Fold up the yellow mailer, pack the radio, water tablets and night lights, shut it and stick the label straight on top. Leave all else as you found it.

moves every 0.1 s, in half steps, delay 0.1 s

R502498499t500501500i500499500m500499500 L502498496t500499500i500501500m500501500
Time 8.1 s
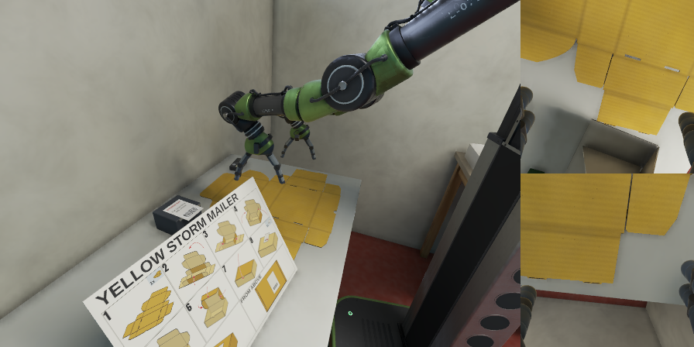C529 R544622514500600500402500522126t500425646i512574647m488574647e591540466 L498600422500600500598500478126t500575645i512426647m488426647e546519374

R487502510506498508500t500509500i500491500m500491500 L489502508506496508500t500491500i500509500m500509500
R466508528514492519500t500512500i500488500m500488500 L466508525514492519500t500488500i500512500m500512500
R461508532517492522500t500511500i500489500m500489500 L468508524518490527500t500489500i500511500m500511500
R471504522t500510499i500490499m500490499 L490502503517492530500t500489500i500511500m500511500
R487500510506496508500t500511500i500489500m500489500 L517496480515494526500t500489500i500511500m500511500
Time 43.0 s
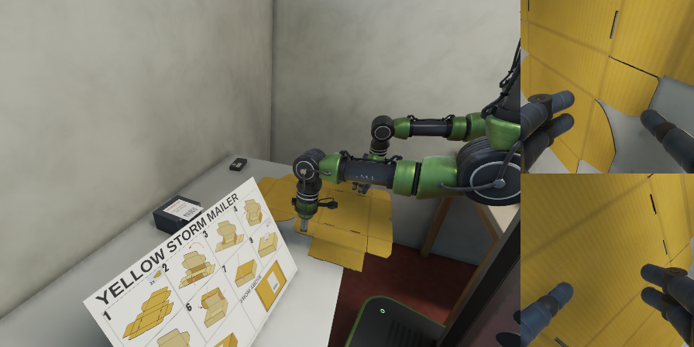C529 R596626446461585465437447443061t500460645i512538647m488538647e685550424 L536627408515579560481562424059t500539645i512462647m488462647e602552343

hold
hold
L504498497
R502500496
hold
L503498499
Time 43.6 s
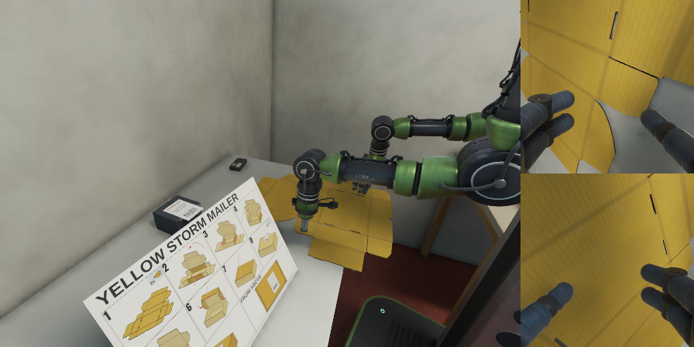C529 R596627446461585465437447443061t500460645i512538647m488538647e685550424 L537627408515579560481562424059t500539645i512462647m488462647e603552343

R503498499
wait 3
Re503510499 Le501510498
Re504520497 Le504522497
Re505532498 Le506532497
Re505534498 Le506536497
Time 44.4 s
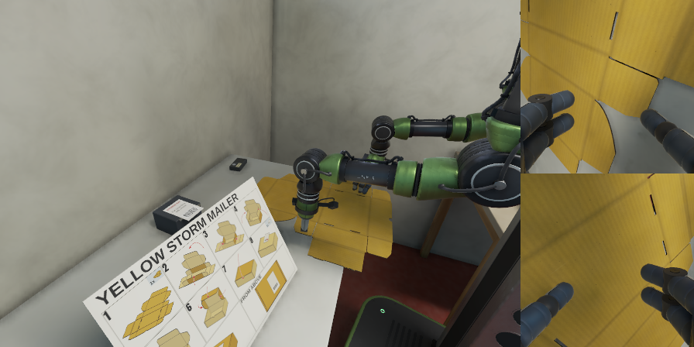C529 R596627446461585465437447443061t500460645i512538647m488538647e685552424 L537627408515579560481562424059t500539645i512462647m488462647e603553343

Re505532498 Le504532497
hold
hold
hold
hold
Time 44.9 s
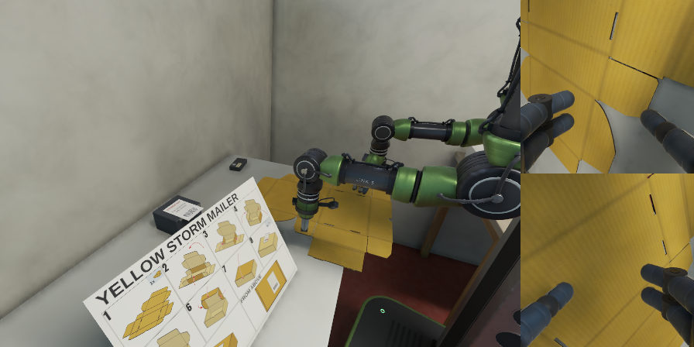C529 R596626446461585465437447443061t500460645i512538647m488538647e686557424 L537627408515579560481562423059t500539645i512462647m488462647e604558342

R505518482500496500500 L497504496500514500500
R509536466500490500500 L494512494500526500500
R513554459500488500500 L492540494500530500500
R510558464 L496564495500526500500
R508550477499494502500 L501560503
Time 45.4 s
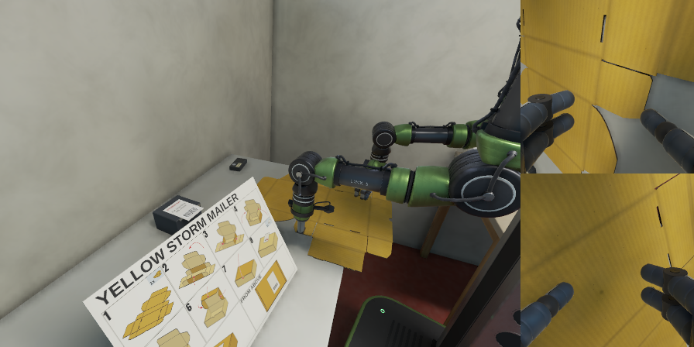C529 R597632441463585463440447440061t500460645i512538647m488538647e687557424 L536630407522579558472562426059t500539645i512462647m488462647e601558344

R505538487 L505540507
R503524495 L505518507
R504514497
R504510497500500500500
R501506498 L504500502
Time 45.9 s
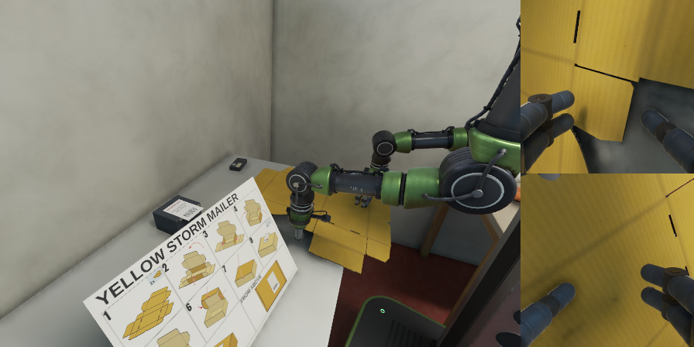C529 R598639439463585462441447439059t500462645i512538647m488538647e687557425 L536637408525579556468562428059t500539645i512462647m488462647e598558345

Rt500498501 L509500514
R501502498t500497501 L515498528
L519498537
R501500498 L520498540500502500500
R501488498t500497501 L515500528
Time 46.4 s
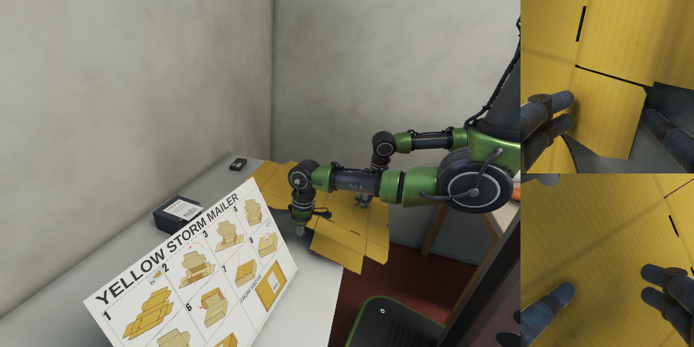C529 R598639439463585462441447439059t500462645i512538647m488538647e687557425 L538637413525579556468562428059t500539645i512462647m488462647e598558346

R496476503500498500500
R464470521500490500500t500497500 L504498505
R426472542500480500500
R403486555500472500500
R403502555500472500500t500501500
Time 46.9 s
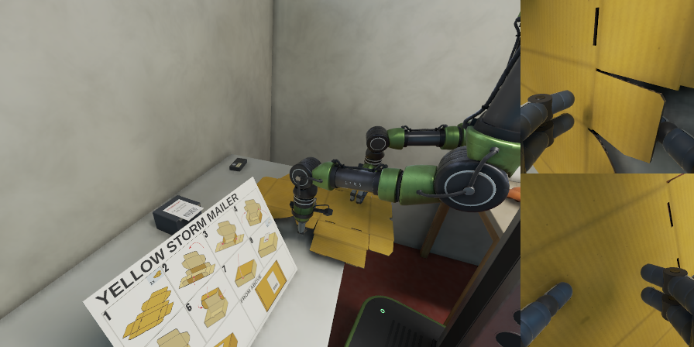C529 R591635443466585460445447435062t500459646i512538647m488538647e682558426 L540637415525579556468562428060t500539645i512462647m488462647e597558347

R432516539500480500500t500502500
R465520520
R490520506
R500516500
R501514498 L505490503t500500501
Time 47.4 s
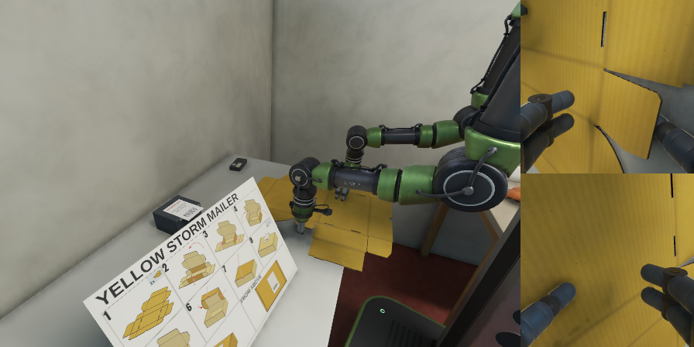C529 R580637449471585456452447430058t500463645i512538647m488538647e666558432 L540637415525579556468562428060t500539645i512462647m488462647e597558347

Rt500497500 L504478509
R499510497t500495501 L507462517
Rt500494501 L512450524
Rt500492502 L516446534t500498500
Rt500491502 L522450544497500501500
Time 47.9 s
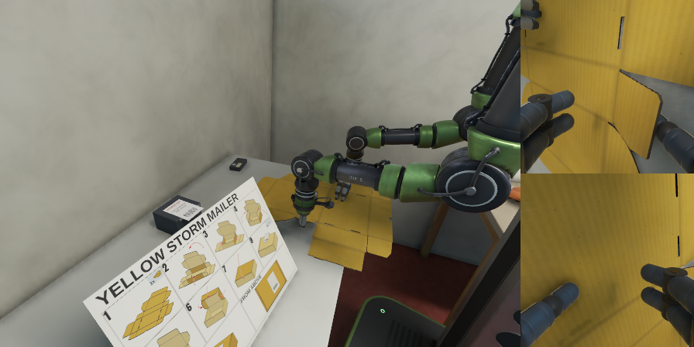C529 R580638450471586457452448429056t500466644i512538647m488538647e666558432 L541631418525579556468561428061t500541646i512462647m488462647e598558347

Rt500490502 L524460553495500502500t500497499
L529470561494500503500
Rt500489501 L531484566491500504500
Rt500488501 L532494571491500504500
Rt500487501 L530510571491500504500
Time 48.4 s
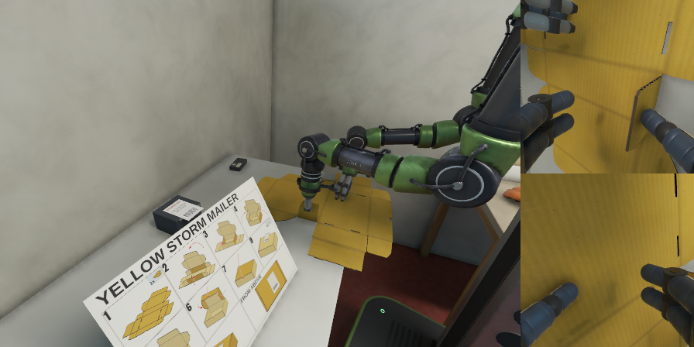C529 R580638449471586457452448429056t500465645i512538647m488538647e666558432 L546625429523582553467558425059t500539645i512462647m488462647e597558349

L530524568491500504500
Rt500486501 L529538561491500504500
L525546554491500504500
Rt500485502 L521550541491500504500
L514546530492500502500
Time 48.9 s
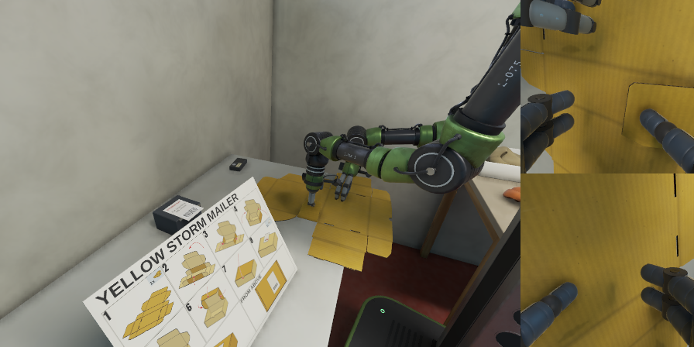C529 R580638449471586457452448429057t500464645i512538647m488538647e666558432 L552631442521586547465551422059t500538645i512462647m488462647e593556358

Rt500484501 L508532518
Rt500483501 L504518509497500501500
hold
Rt500482501 Lt500501501
Rt500482500
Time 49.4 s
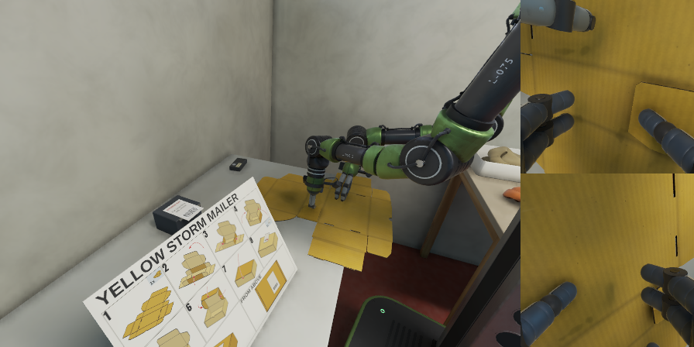C529 R580637449471586457452448429058t500463646i512538647m488538647e666558432 L553636445519588544464548420058t500537645i512462647m488462647e591555364

Lt500502501
Rt500482500 L498488483505494498500
Rt500482500 L489458453512482495500t500503501
Rt500481500 L489436426517468493500
L496430414519460494500t500502500
Rt500480500 L513444416514456496500
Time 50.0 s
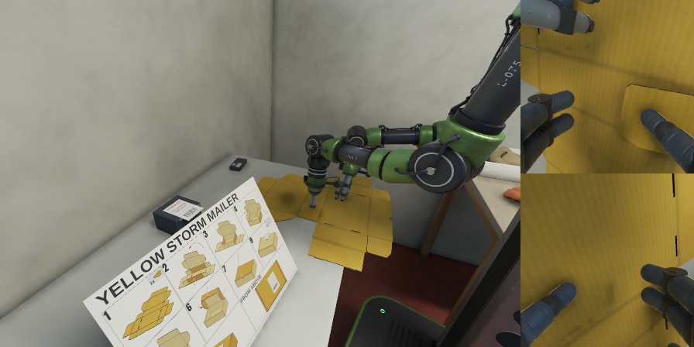C529 R580637449471585457452448429058t500463645i512538647m488538647e666558432 L551631440517585549472552419060t500539646i512462647m488462647e594557356

Rt500480500 L529462425510452498500t500500499
Rt500480500 L539478435505450498500
L548488439504450500500t500499500
Rt500479500 L557494449504452500500
Rt500479499 L569498460504452500500
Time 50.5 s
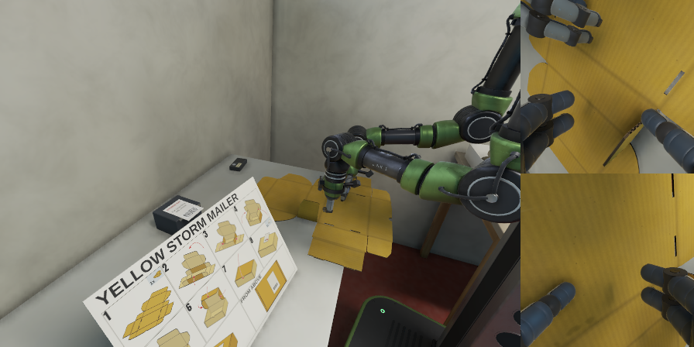C529 R580637449471585457452448429059t500462645i512538647m488538647e666558432 L556623425500581558499558419060t500540645i512462647m488462647e607558337

L579500472506452501500
L586502478506452501500
L590504480508450502500
Rt500479500 L590504480508450502500
L588504479507450504500
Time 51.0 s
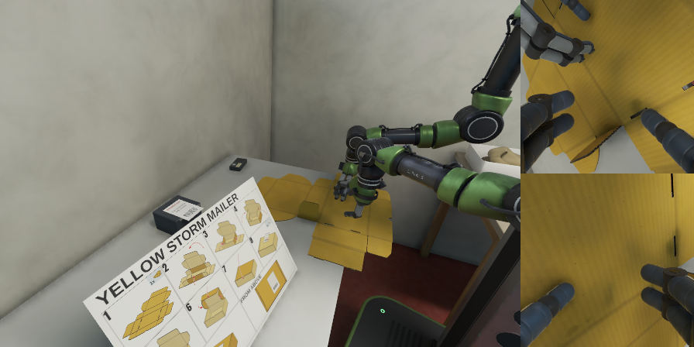C529 R580637449471585457452448429060t500461645i512538647m488538647e665558432 L572623418479579558526561425060t500539646i512462647m488462647e612555321

L587504481506452501500
L587504481506452501500
L587504481506452501500
L590508484505452503500
L592516490505452503500
